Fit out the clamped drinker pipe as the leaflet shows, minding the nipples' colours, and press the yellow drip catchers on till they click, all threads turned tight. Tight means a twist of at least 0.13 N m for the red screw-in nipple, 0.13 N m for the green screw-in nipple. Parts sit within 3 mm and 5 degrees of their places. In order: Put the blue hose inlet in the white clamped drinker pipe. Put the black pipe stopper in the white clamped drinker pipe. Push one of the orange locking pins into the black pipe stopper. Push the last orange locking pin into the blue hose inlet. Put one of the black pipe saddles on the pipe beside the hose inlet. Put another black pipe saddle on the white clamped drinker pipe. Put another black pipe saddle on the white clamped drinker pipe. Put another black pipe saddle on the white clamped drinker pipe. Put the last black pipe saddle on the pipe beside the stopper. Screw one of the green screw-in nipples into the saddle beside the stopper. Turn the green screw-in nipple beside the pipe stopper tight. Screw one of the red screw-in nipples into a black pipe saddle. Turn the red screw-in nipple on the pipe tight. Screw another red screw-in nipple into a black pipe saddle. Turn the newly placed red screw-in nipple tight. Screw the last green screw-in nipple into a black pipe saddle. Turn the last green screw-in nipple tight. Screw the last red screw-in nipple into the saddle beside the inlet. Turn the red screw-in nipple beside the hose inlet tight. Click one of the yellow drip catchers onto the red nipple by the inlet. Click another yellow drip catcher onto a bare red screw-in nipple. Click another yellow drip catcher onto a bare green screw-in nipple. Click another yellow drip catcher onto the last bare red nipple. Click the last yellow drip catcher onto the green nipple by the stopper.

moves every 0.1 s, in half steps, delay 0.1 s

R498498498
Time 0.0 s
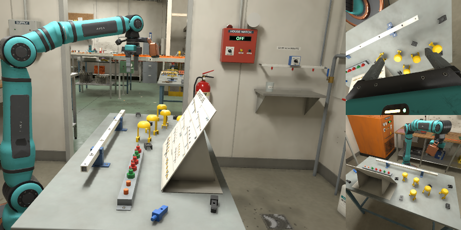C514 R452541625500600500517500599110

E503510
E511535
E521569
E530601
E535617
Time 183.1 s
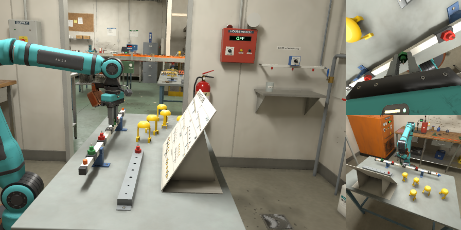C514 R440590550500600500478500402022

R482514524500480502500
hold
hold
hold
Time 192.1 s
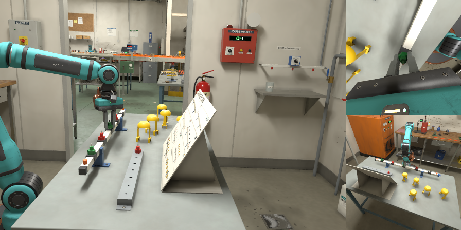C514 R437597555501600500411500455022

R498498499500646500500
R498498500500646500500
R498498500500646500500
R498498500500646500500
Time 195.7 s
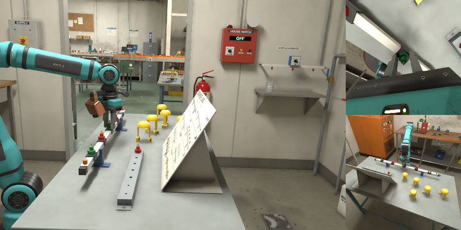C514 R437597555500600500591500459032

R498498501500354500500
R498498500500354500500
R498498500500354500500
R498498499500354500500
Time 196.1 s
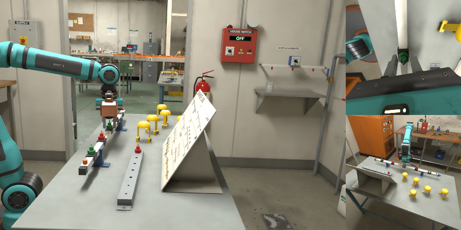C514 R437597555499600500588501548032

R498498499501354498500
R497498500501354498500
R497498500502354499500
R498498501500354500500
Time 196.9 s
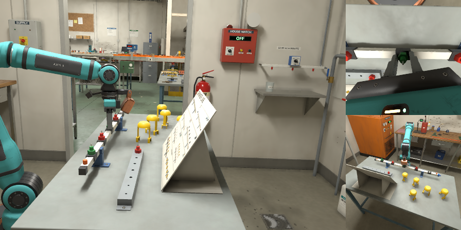C514 R437597555500600499455500589032

R497498501500354500500
R499498501500354500500
R498498501500356500500
R498498501500356500500
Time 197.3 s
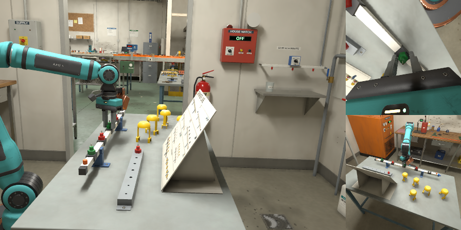C514 R437597555500600499404501528032

R498498500500354500500
R498498500500354502500
R498498500500362502500
R498498499500380500500
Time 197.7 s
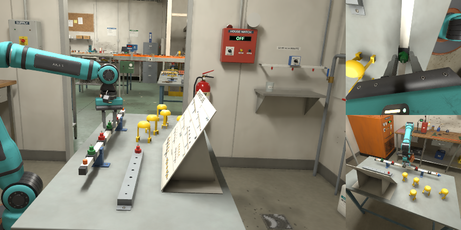C514 R437597555500600500414500450032

R498498499500410500500
R497498500500448500500
R498498501500476500468
hold
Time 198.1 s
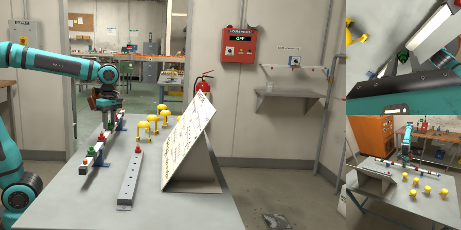C514 R437597555500600500448500415023

hold
hold
R498498501500516500500
R498498501500544500500
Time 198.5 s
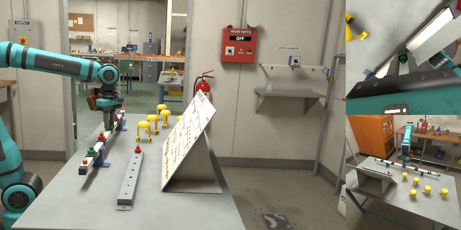C514 R437597555500600500447500415022

R498498501500578500500
R498498501500610500500
R499498501500630500500
R497498500500642500500
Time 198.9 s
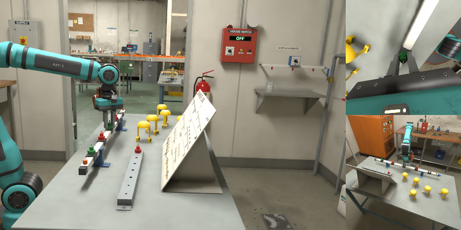C514 R437597555500600500412500453022

R498498499500644500500
R498498499500646500500
R498498500500646500500
R498498500500646500500
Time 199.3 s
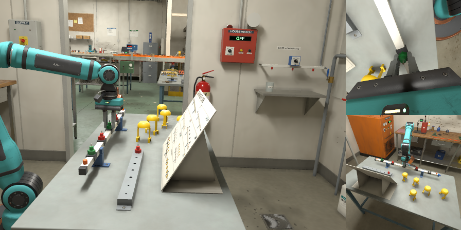C514 R437597555500600500405500531022

R498498501500646500500
R497498499500646500500
R497498500500646500500
R497498500500646500500
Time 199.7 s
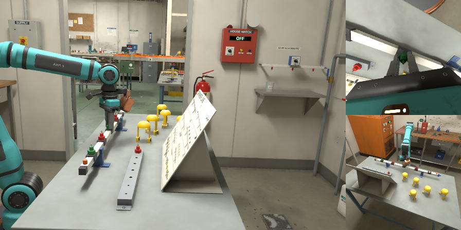C514 R438597555500600500458500591022

R496498500500646500500
R496498501500646500500
R496498502500646500500
R496498501500646500500
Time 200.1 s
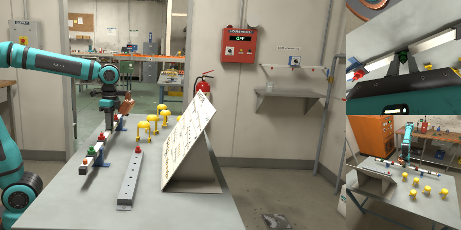C514 R438597554500600500537500593022

R496498501500646500500
R497498502500646500500
R496498501500646500500
R496498502500646500500
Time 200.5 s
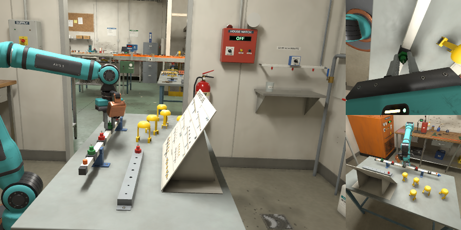C514 R437597554500600500593500536022

R497498503500646500500
R498496502500646500500
R498496502500646500500
R499496502500638500500
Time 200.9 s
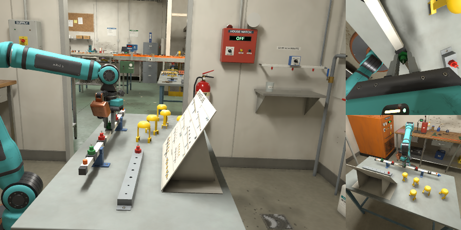C514 R437597554500600500590500457022

R497496504500622500500
R497496502500594500500
R499496501500556500500
R499496502500526500500
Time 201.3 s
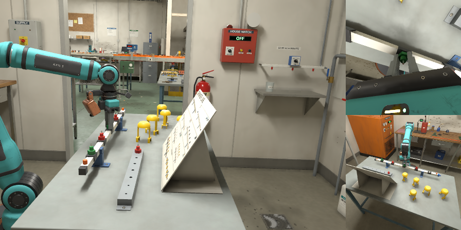C514 R437597554500600500551500414022

hold
hold
hold
R499496502500500500510
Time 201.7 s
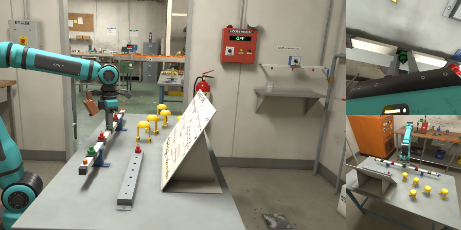C514 R437597554500600500548500412022

hold
hold
R497498501
R497498501500496500500
R497498501500472500500
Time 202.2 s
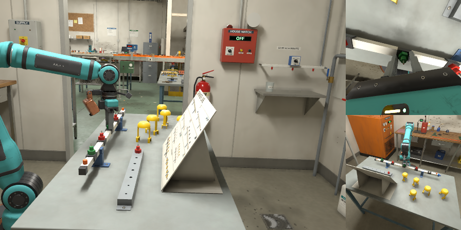C514 R437597555500600500548500412032

R497498501500442500500
R498498499500406500500
R498498499500380500500
R497498500500362500500
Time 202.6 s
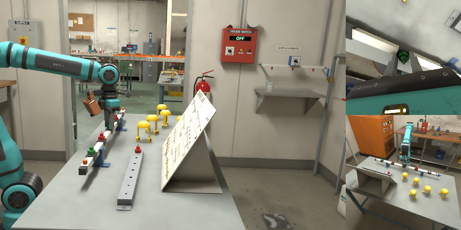C514 R437597555500600500574500433032

R498498501500354500500
R498498501500352500500
R498498500500352500500
R498498500500352498500
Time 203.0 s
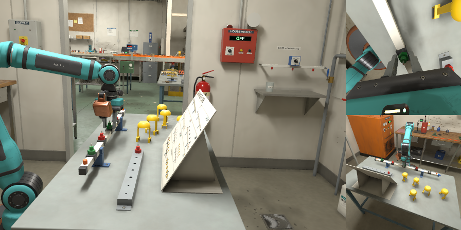C514 R437597555499600500600501507032

R498498500500352498500
R498498499501352498500
R497498501500352500500
R497498500500352500500
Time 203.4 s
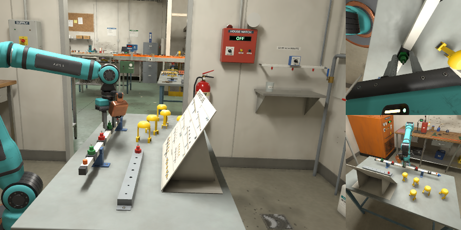C514 R437597555500600500562500578032

R497498499500352500500
R497498499500358500500
R498498500500374500500
R498498500500400500500
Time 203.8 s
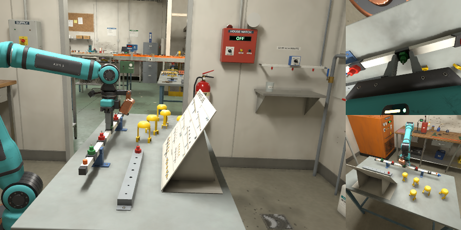C514 R437597555500600499486501599032

R498498501500438500500
R498498499500470500468
hold
hold
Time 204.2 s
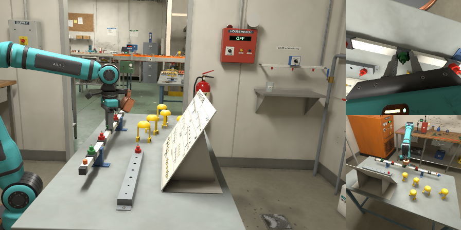C514 R437597554500600499452501588022

hold
R497498501502510501500
R497498501502534501500
R497498501500564500500
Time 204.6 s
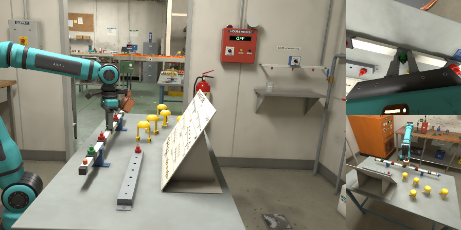C514 R437597554500600499456501590022

R497498501500598500500
R497498501500620500500
R498498502500632500500
R498498502500636500500
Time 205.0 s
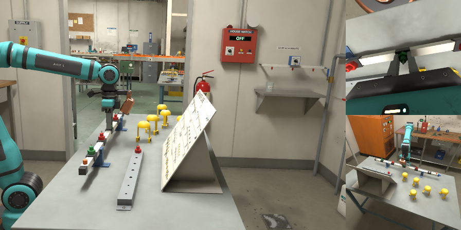C514 R437597554500600499514501599022

R498498500500638500500
R498498501500638500500
R498498501500638500500
R498498501500638500500
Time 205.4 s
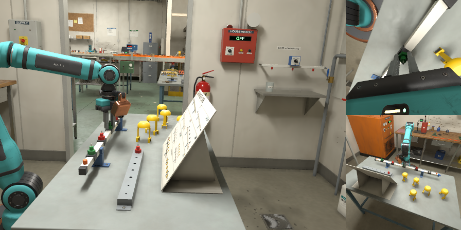C514 R437597555499600500579501561022

R497498500500638500500
R497498501500638500500
R498498501500638500500
R498498502500632500500
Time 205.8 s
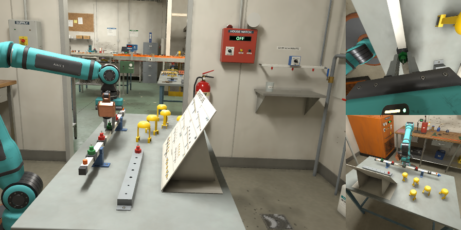C514 R437597555499600500599501488022

R498498500500616500500
R498498501499590498500
R498498501499556498500
hold
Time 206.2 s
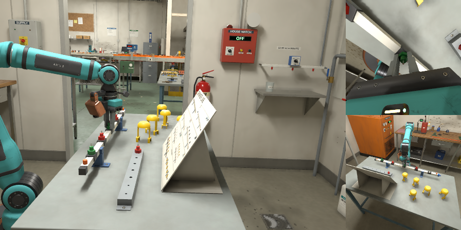C514 R437597555500600501579500439022

hold
R497498500500506500500
hold
R497498500500504500514
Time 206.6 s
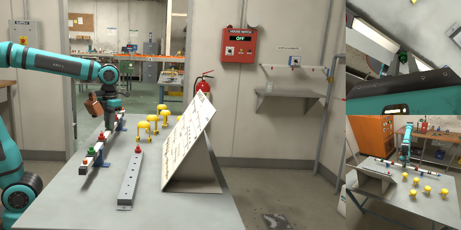C514 R437597555500600500577500436022

hold
hold
R498498501
hold
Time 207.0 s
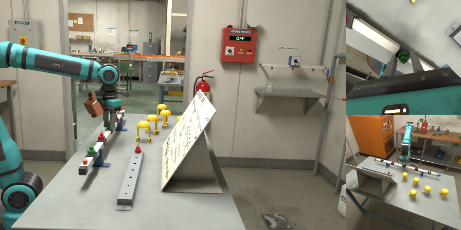C514 R437597555500600500576500435036

hold
hold
R497486500
R497472500
R499454498500498500500
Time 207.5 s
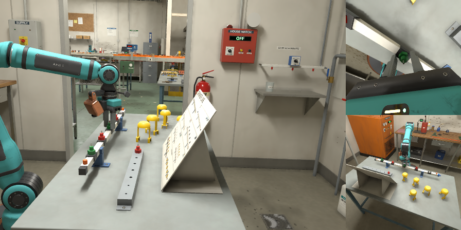C514 R437595555500600500576500434036

R500442497500492500500
R512434487500474500500
R528432471500452500500
R547440453500424500500
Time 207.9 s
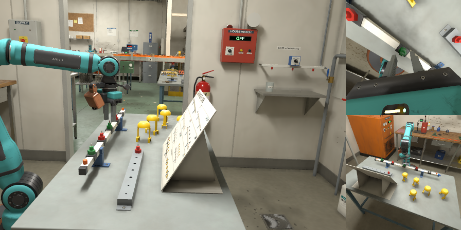C514 R439586553500600501583500443036

R560450442500402500500
R567468434500388500500
R569484432497380499500
R566500432498374498500
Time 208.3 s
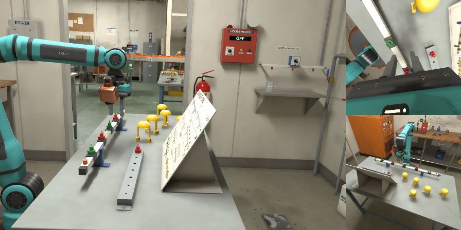C514 R449579543499600501600501498036

R565510433498372498500
R563524435500372500500
R562532437500372500500
R562546439500372500500
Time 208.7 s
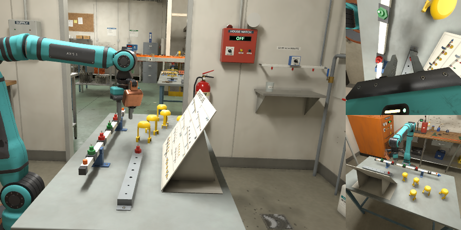C514 R460583532499600500577501564036

R560556441500374497500
R555564444500386497500
R547568450499402498500
R535560463499426498500
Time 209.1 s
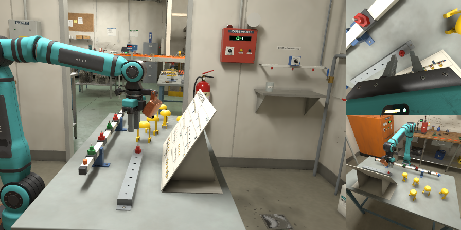C514 R470592523499600500522500598036

R521550477500450498500
R511530489500472498500
R502514496
R500504498
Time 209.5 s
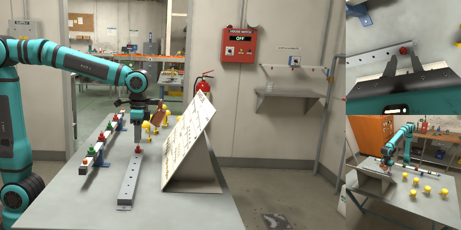C514 R473599520500600500499500600036

hold
hold
hold
R498508500
R498522502
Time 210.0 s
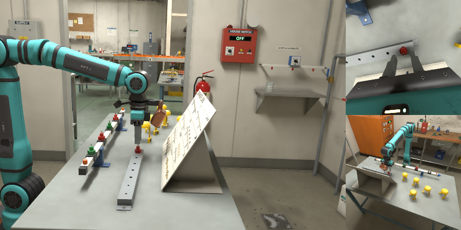C514 R473600520500600500499500600036

R498540502
R498550502
R498548500
R498536500
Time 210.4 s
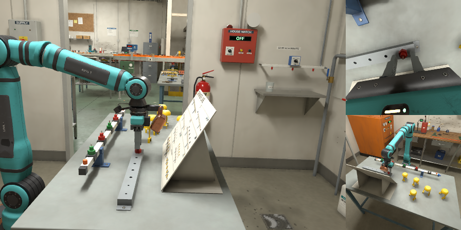C514 R473607520500600500499500600036

R498520500500500500500
R498508500500500500464
hold
hold
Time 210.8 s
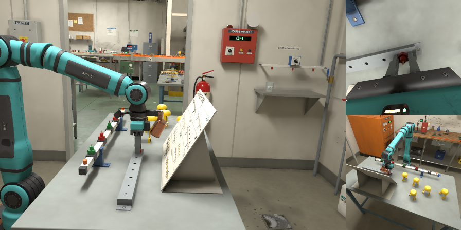C514 R473610520500600500499500600022

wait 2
R498486500
R498470502500498500500
R496454510500492500500
R490446524500482500500
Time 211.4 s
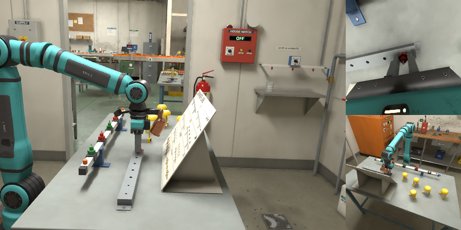C514 R473605521500600500497500600022

R481440552500462500500
R472436579500442500500
R464436605500418500500
R457438620502398500500
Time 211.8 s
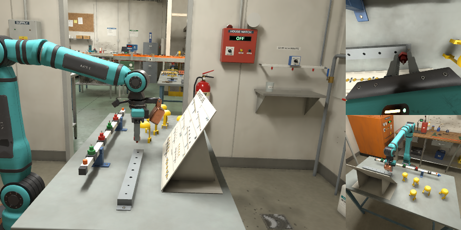C514 R469597531500600499471501596022

R455446626502384501500
R456452625502378501500
R458460622502376501500
R459466617501374501500
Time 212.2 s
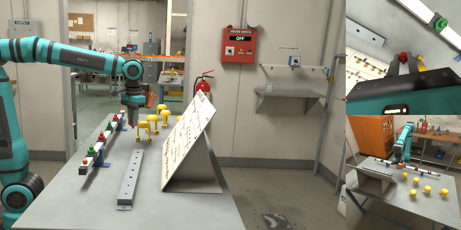C514 R463589551500600499418501558022

R459472615501374502500
R460476612501372502500
R462480612501372502500
R461484612502372502500
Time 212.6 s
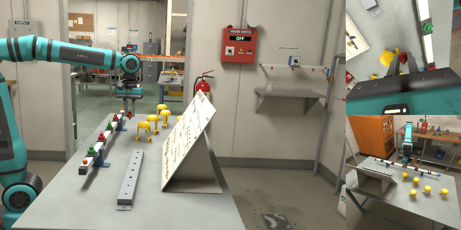C514 R456585569500600499400500490022

R461488611502374500500
R460490611502374501500
R460494614502374501500
R459498618502372501500
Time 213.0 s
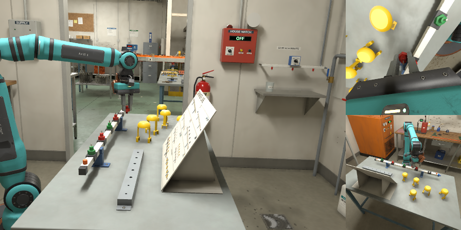C514 R450583587501600500430500428022

R458504624501372501500
R456506628501374502500
R454514634500378500500
R453522637500384500500
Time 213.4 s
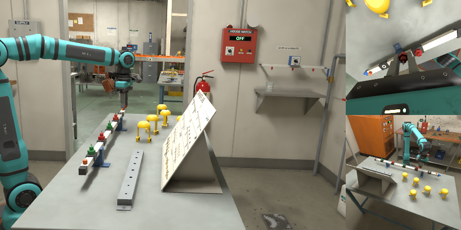C514 R444584608500600500493500400022

R454530627502400500500
R461534611502420502500
R472532582502446500500
R481528553502466501500
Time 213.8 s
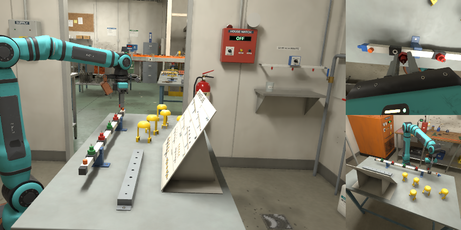C514 R437589626500600500541500409022

R488518525502482501500
R493508510
hold
hold
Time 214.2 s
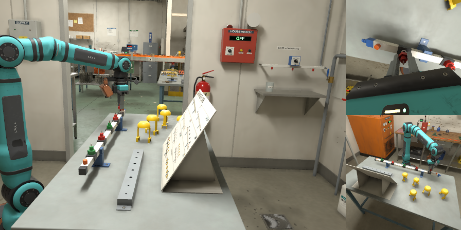C514 R436592630500600500549500413022

hold
hold
hold
hold
R497498496
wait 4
R498504499
R501510498
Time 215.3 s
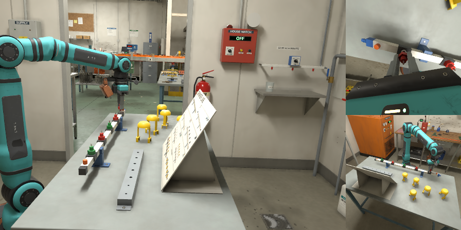C514 R436592630500600500548500413022

R501514498
R499516497
R498516499
R498514499500504500500
